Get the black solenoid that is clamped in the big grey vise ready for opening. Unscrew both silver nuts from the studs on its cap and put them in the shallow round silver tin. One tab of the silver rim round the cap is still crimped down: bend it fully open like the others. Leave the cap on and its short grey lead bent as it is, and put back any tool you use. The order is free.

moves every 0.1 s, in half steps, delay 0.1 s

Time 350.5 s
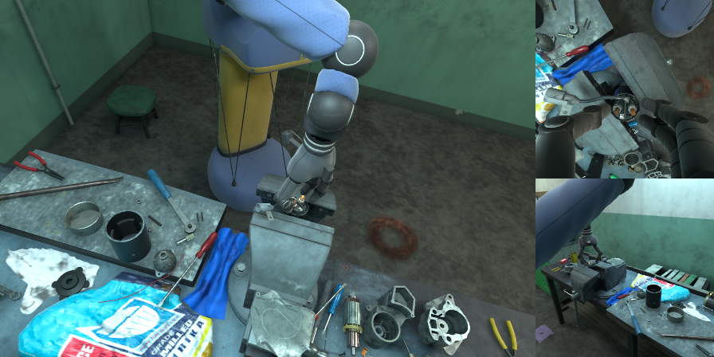C550 R538645359500600500579500562047t500465676i515534678m485534678e453532424

R502498504
hold
R504498510
R509498516e504500498
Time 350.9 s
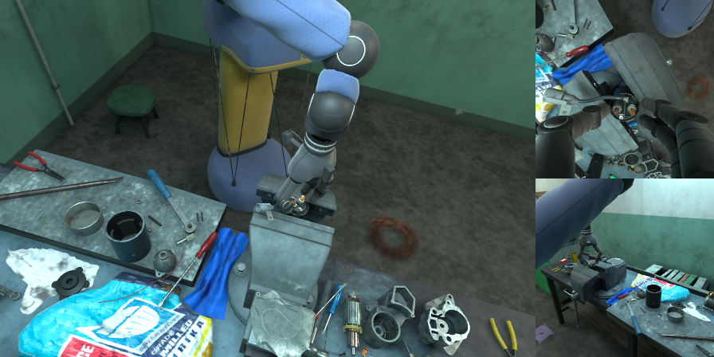C550 R539645359500600500579500562047t500464676i515534678m485534678e453532424

R514498508e512500496
R518496499e520502495
R522498499
R524498501t500503500
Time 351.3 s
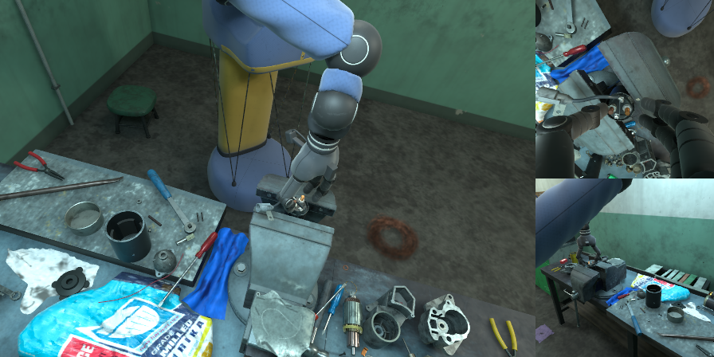C550 R541645360500600500579500562050t500461677i515534678m485534678e455531424

R518496499t500505499
R508494492
R492496492t500506499
R476496493
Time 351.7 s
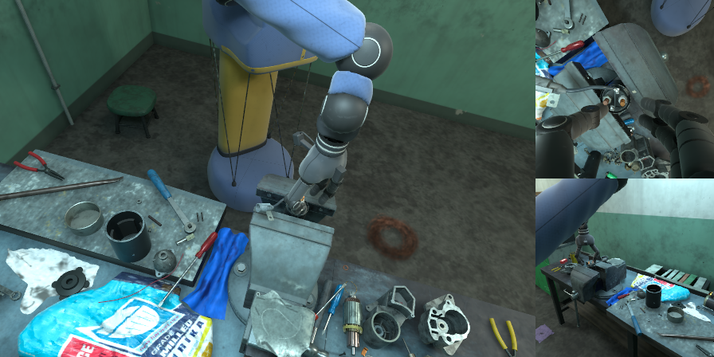C550 R544645359500600500578500562049t500463676i515534678m485534678e459531423

R470496505t500500501
R475496517
R491498522t500498500
R505500518t500499500
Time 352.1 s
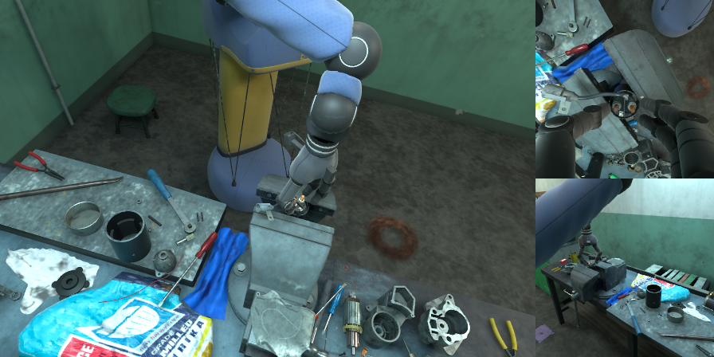C550 R539645359500600500579500562047t500465677i515534678m485534678e453532424

R516498509
R520498499
R522498499e524500493
R524498501t500504499e522498495
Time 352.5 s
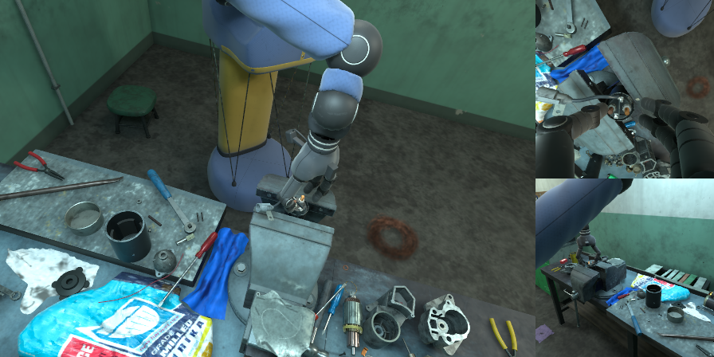C550 R541646360500600500579500562051t500461677i515534678m485534678e455532424

R518494499t500505499
R510494492t500507499
R492496490t500507499
R474498493
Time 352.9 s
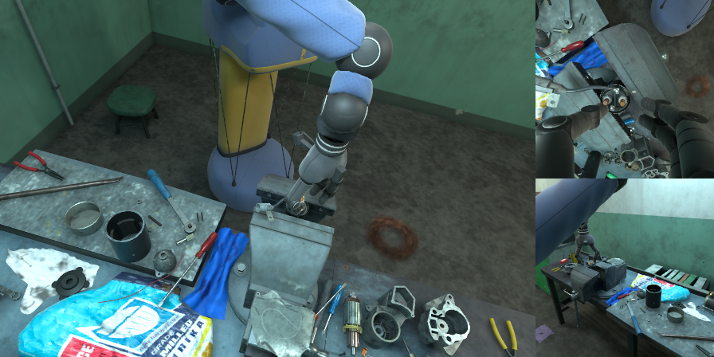C550 R544645359500600500578500562049t500463677i515534678m485534678e459531423

R468496507t500499500
R475496517
R491498522
R507500518
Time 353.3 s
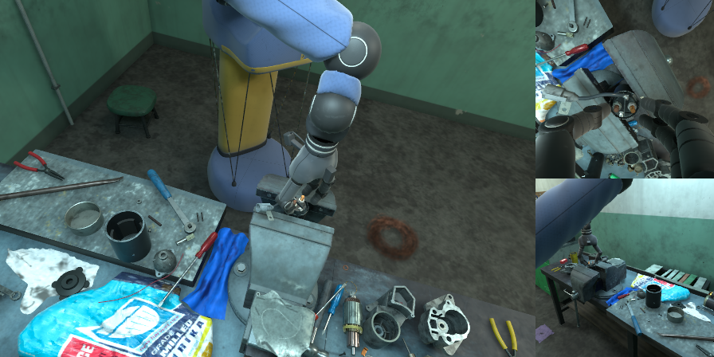C550 R539645359500600500579500562046t500465676i515534678m485534678e453532424

R516498509
R520496499
R522496499
R524498501
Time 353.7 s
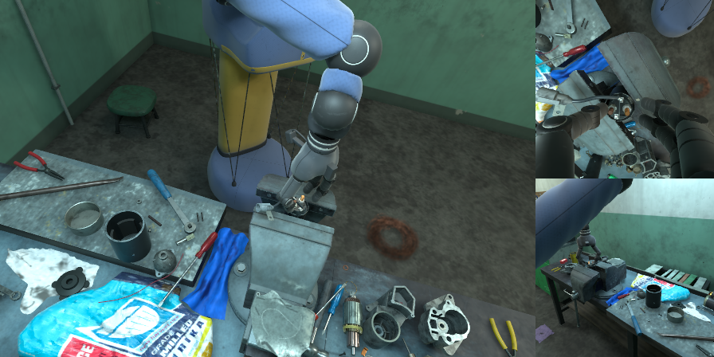C550 R541645360500600500579500562050t500461677i515534678m485534678e455532424

R518496499t500505499
R510494492t500507499e516500497
R492496490
R476496493t500505500
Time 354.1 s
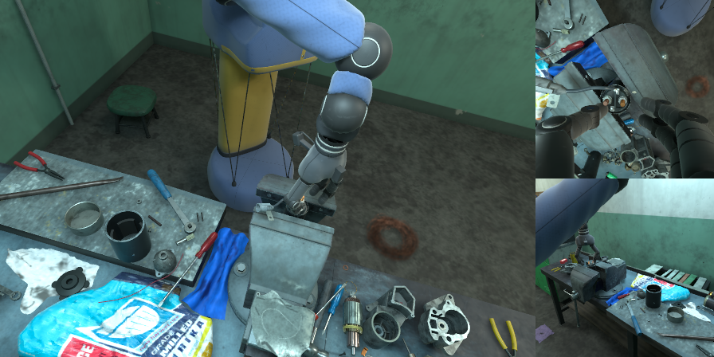C550 R544645359500600500578500562049t500463676i515534678m485534678e458531423

R470496505t500500501
R475496517t500498500
R489498522
R505500520
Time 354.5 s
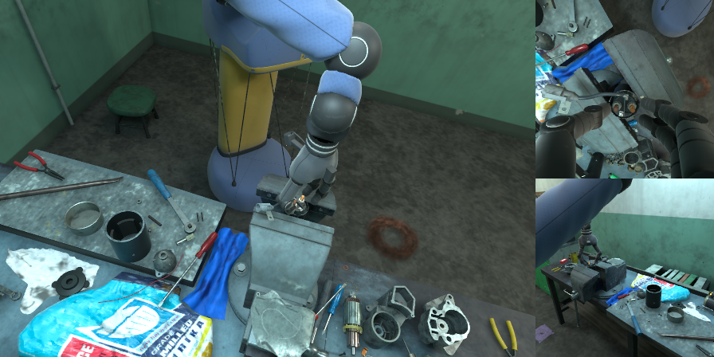C550 R539645359500600500579500562046t500466677i515534678m485534678e453532424

R516498509t500499500
R520498499
R524498499
R524496501t500504500
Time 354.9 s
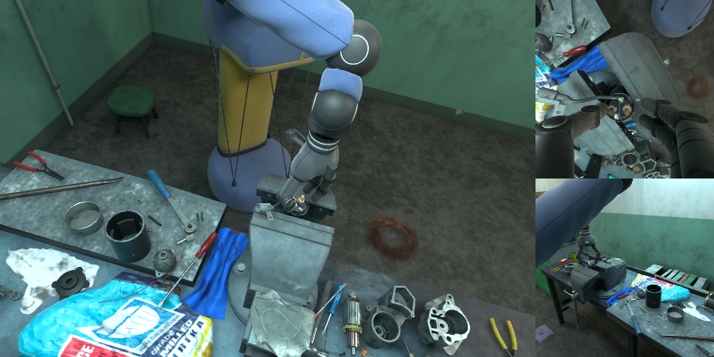C550 R541646361500600500579500562051t500461677i515534678m485534678e454532424

R518494497
R510494492t500507499
R492496492t500507499e502502498
R474498493t500505499e486502502
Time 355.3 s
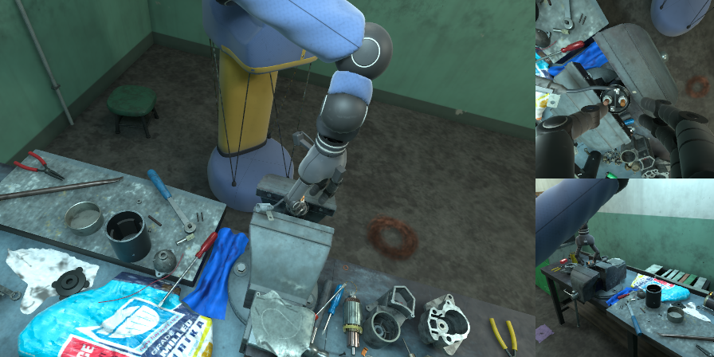C550 R544645359500600500578500562049t500462677i515534678m485534678e458532423

R470496505t500502499
R475496517t500498500
R491498522
R505500518
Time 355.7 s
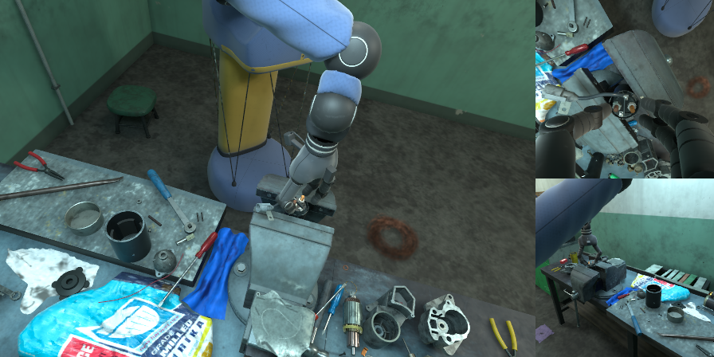C550 R539645359500600500578500562045t500467676i515534678m485534678e453531424

R516498507
R520498499
R522498499
R524496503
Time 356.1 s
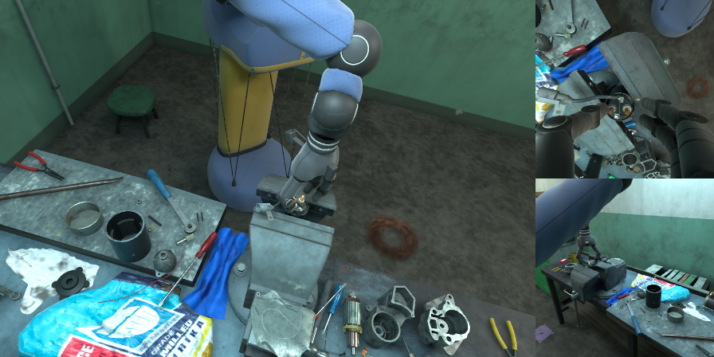C550 R541646360500600500579500562050t500461677i515534678m485534678e455531424

R518494499t500505499
R510494492t500507499
R492496490t500507499
R476496493t500505500
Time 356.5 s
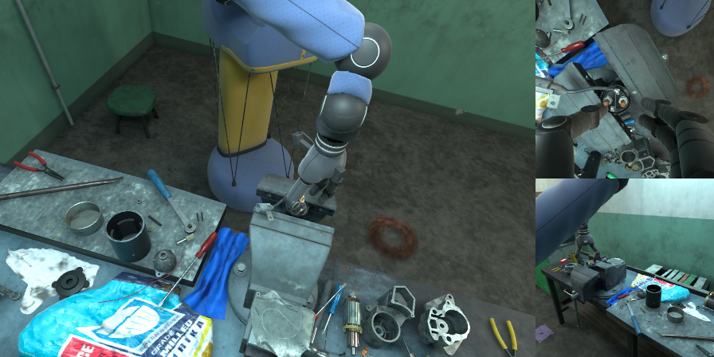C550 R544645359500600500578500562049t500463676i515534678m485534678e458531423

R470496505t500501500e476504505
R475496517t500498500e476502507
R491498522e486504504
R505500518e498504498
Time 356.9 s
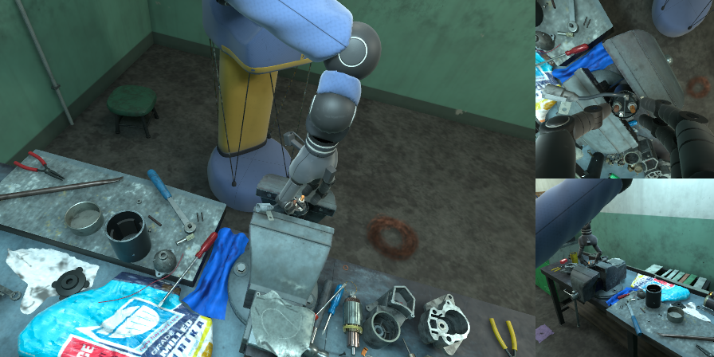C550 R539645359500600500578500562046t500466676i515534678m485534678e453531424

R516498509
R520498499
R522498499
R524496501
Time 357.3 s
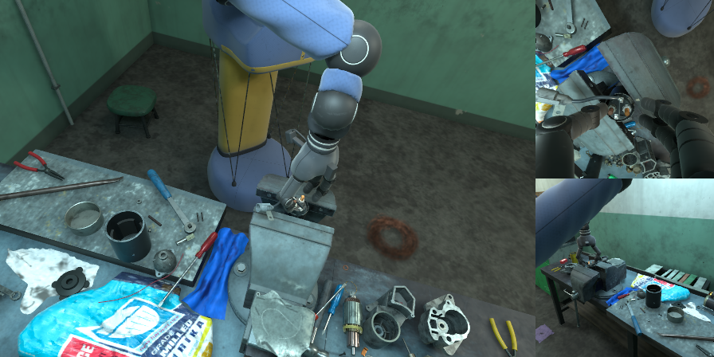C550 R541646361500600500579500562051t500461677i515534678m485534678e455531424

R518494499t500505500
R510494492t500507499
R492494492
R476496495t500505499
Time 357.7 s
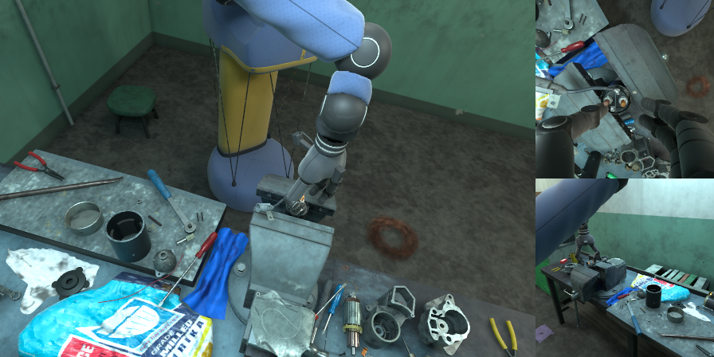C550 R544645359500600500578500562049t500463677i515534678m485534678e458531423

R470498505t500500501
R475498515t500498500
R488496514t500498500
hold
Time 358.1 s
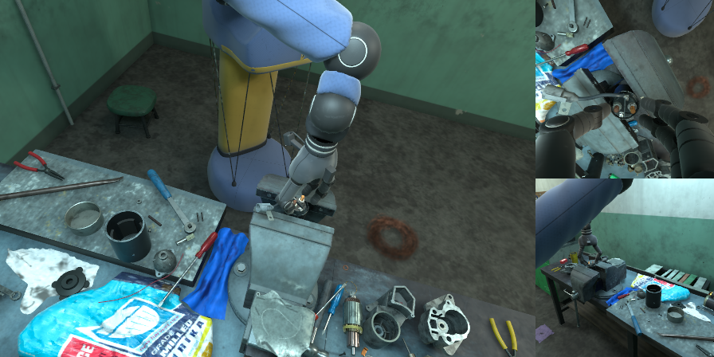C550 R539645359500600500579500562046t500466677i515534678m485534678e453532424

Rt500499500
hold
hold
R504498508
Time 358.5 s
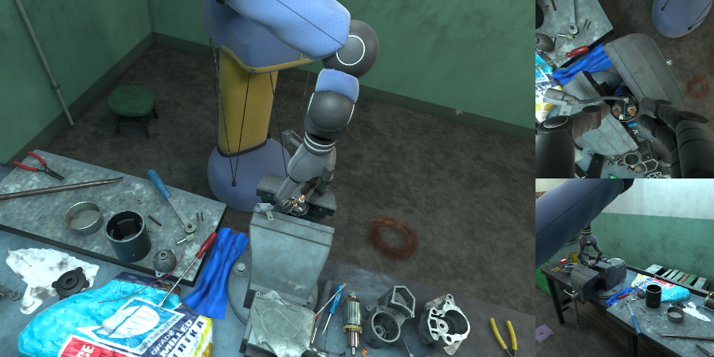C550 R539645360500600500579500562047t500464676i515534678m485534678e453532424

R512500512e506500498
R518498507
R520496499
R522498499t500502500
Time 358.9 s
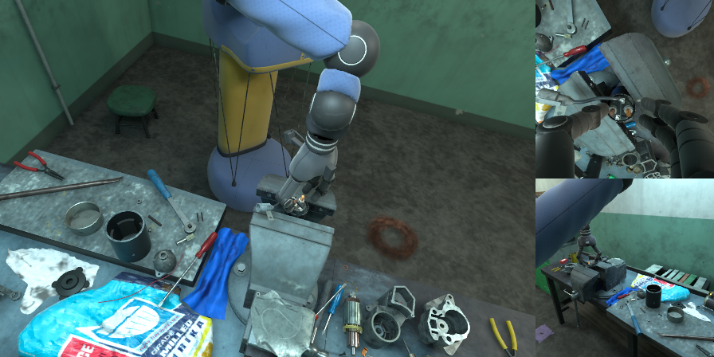C550 R540646361500600500578500562049t500462677i515534678m485534678e454531424

R522498501
R516494499t500504500
R508494492t500506499
R492496490
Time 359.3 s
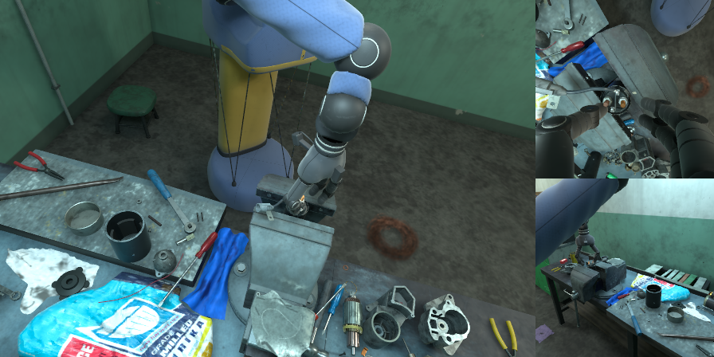C550 R544645359500600500578500562051t500461677i515534678m485534678e458531423

R474498493
R470496507t500499500
R475496517
R491496522
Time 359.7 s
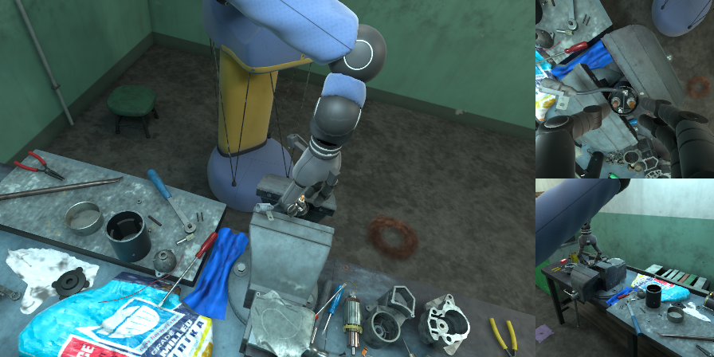C550 R540645358500600500579500562046t500466676i515534678m485534678e455532423

R505500518
R516498509e512502496
R520498499e520500495
R522498499e522502493
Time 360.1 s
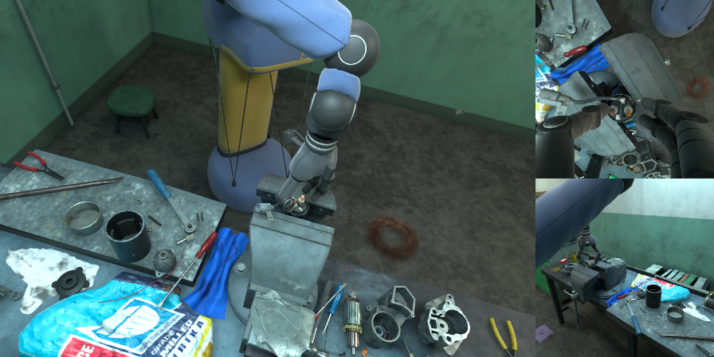C550 R540646361500600500579500562049t500463677i515534678m485534678e454532424

R524496501t500503500e520504493
R518494499t500504500e518504495
R508494492t500505499
R490496490t500505499
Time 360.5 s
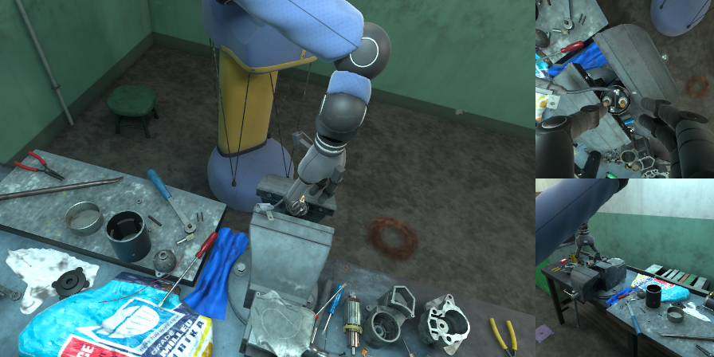C550 R544645359500600500578500562050t500461677i515534678m485534678e458531423

R476498493
R470498505t500500501
R475496517t500499500
R491496522
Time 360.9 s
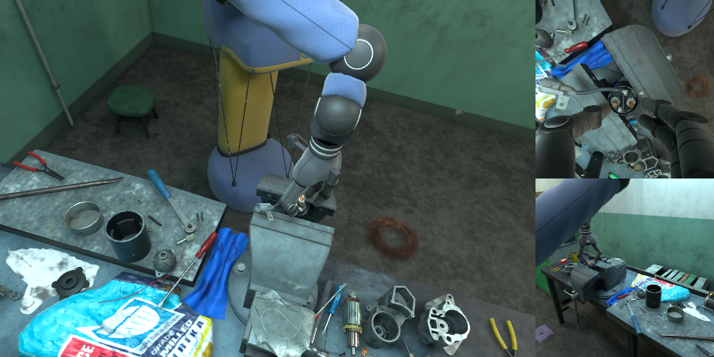C550 R540645358500600500578500562046t500466676i515534678m485534678e455532424

R505498518t500499500
R516496507
R520492497
R520490499
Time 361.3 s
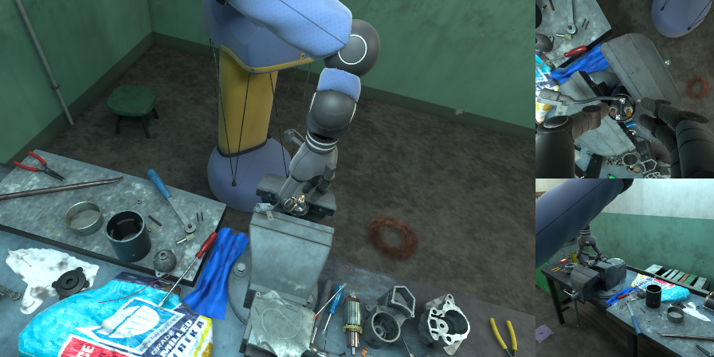C550 R540645360500600500579500562049t500463677i515534678m485534678e454532424

R520490505
R518492511t500503499e514498498
R518496515t500504499e510498498
R513498518t500505499
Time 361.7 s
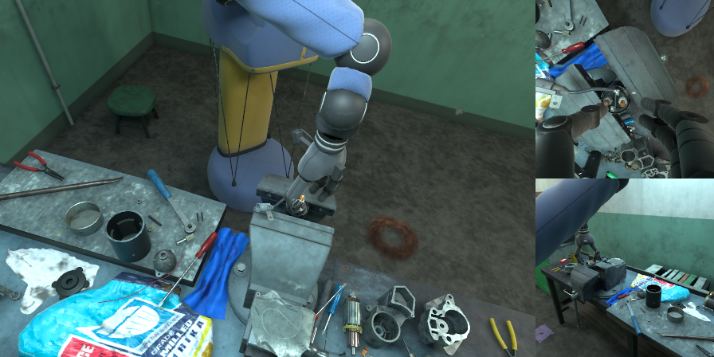C550 R544644360500600500578500562051t500461677i515534678m485534678e457531424

R509500520
R512500514t500505499
R512500504
R495498480
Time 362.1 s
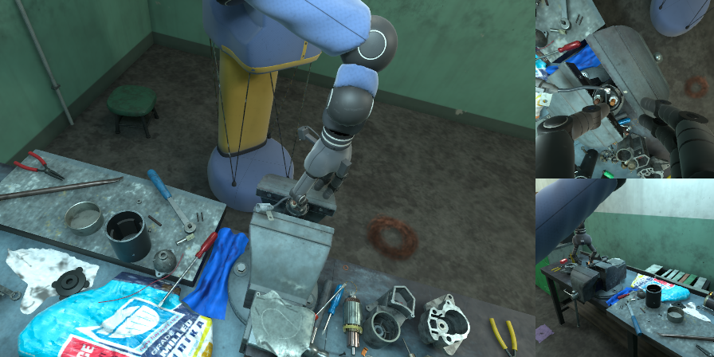C550 R547644362500600500578500563047t500465676i515534678m485534678e459530424

R473500465t500501500
R457506483t500499501
R454506509t500497501e456510507
R473500523e468504507
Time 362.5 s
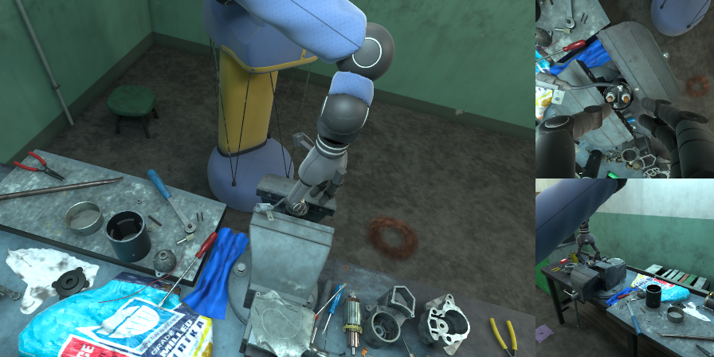C550 R542645358500600501579500562045t500467676i515534678m485534678e457532423

R499496522498500500500e492502502
R516494509e512502496
R520492497e522502493
R522490497e522502493
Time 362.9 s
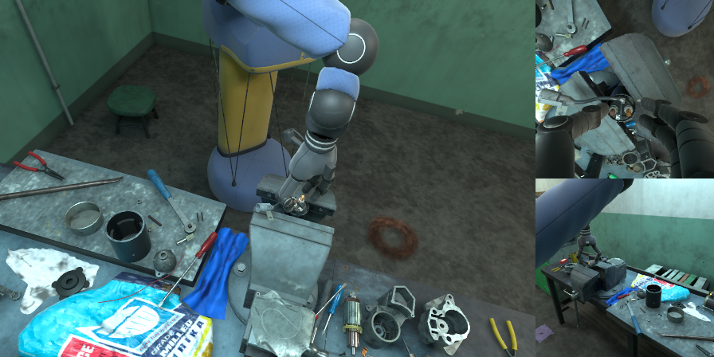C550 R540645361500600500578500562049t500462677i515534678m485534678e454531424

R520490503e518502495
R518492511t500503499e514502494
R518494515t500504499e510504494
R513498520e506504496
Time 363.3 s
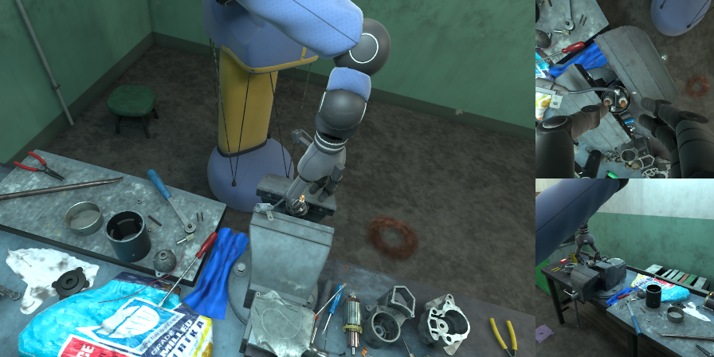C550 R544644360500600500579500562050t500461677i515534678m485534678e457530424

R509500520
R512500514t500504500
R512500504t500505500
R497498480
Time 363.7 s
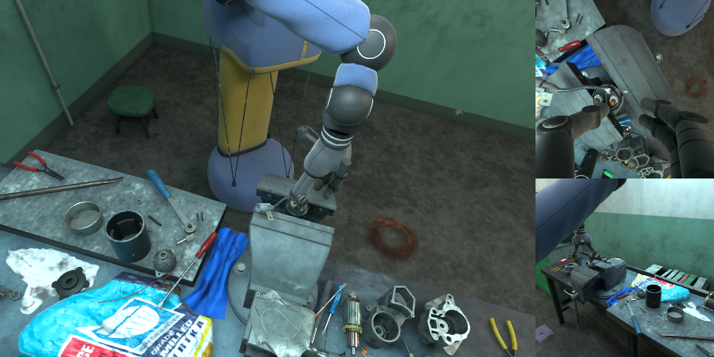C550 R547644362500600499578501563047t500464676i515534678m485534678e459530424

R475500465
R457506483t500499500
R452506508t500498500
R473500523t500497500
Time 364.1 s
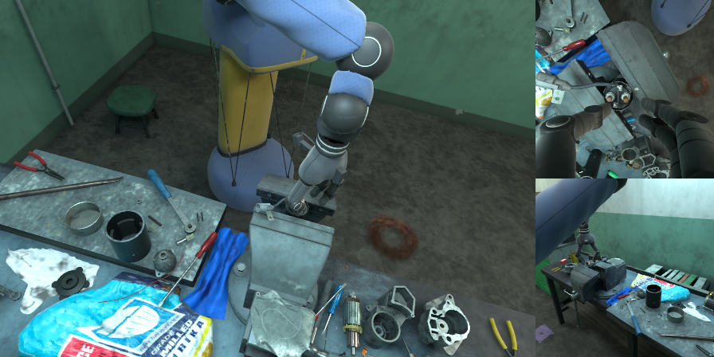C550 R543645358500600500579500562045t500467676i515534678m485534678e457531423

R499496522e496500502
R518494509e516498497
R522492499e522500493
R520492497e522502493
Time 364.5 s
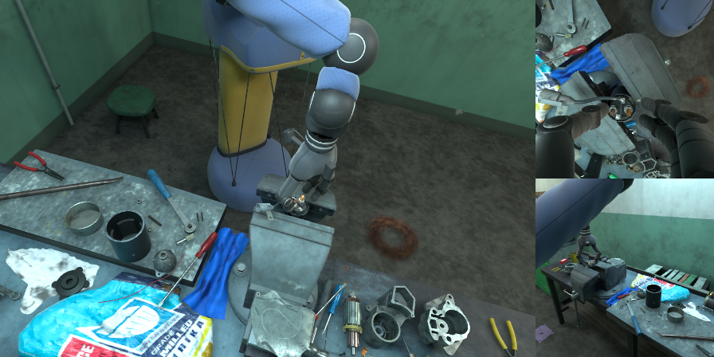C550 R540645361500600500578500562050t500462677i515534678m485534678e454531424

R518490503t500504499e518502495
R518492509e514504494
R518494515t500505499e512504494
R515498521t500506499e506504496
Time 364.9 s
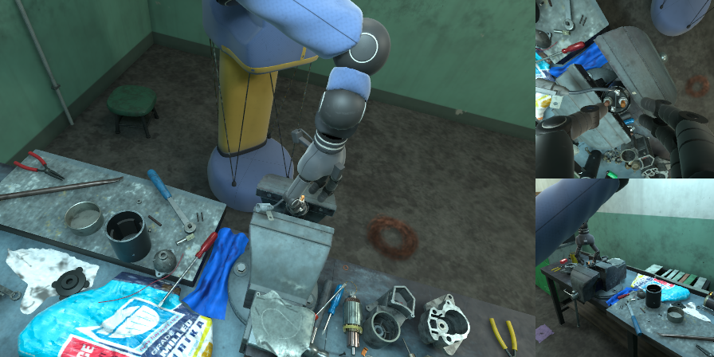C550 R544644360500600500578500562051t500461677i515534678m485534678e457530424

R511498522
R512500514t500505500
R512500502t500504500
R495498478
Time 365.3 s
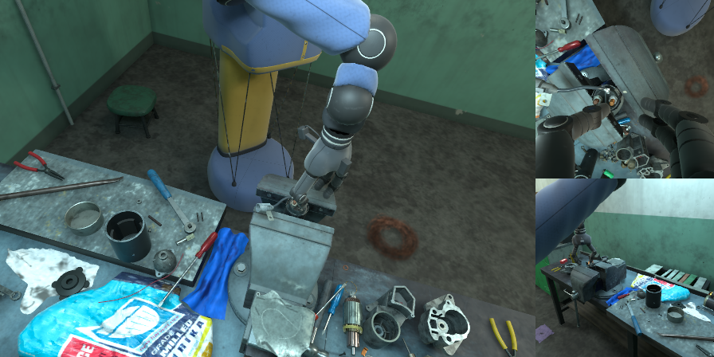C550 R547644363500600499578501563046t500466676i515534678m485534678e458530424

R473500463t500501500
R457506483t500498500
R452506508t500497500
R469500515e472504505
